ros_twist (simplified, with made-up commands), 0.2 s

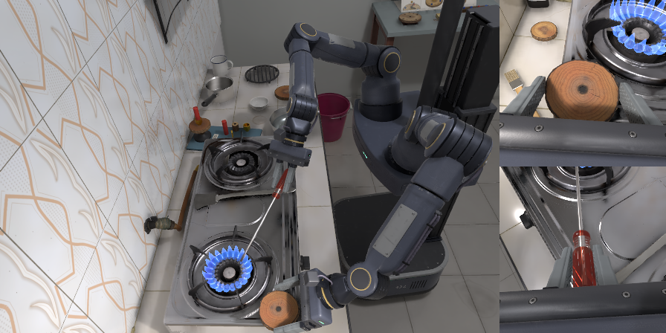R 503 271 194, 38 51 -78, 80 -59 1, 25. L 555 591 126, 81 -12 -57, -14 -99 0, 92. Base. Camera 569 955 932, 1 -73 -69, -99 8 -11

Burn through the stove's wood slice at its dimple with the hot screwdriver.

right_twist: {linear: {x: 0.000, y: 0.000, z: 0.000}, angular: {x: 0.00, y: 0.00, z: 0.00}}
right_gripper: {position: 0.000}
left_twist: {linear: {x: 0.000, y: 0.000, z: 0.071}, angular: {x: 0.02, y: -0.01, z: -0.02}}
left_gripper: {position: 0.082}
cmd_vel: {linear: {x: 0.000, y: 0.000}, angular: {z: 0.00}}
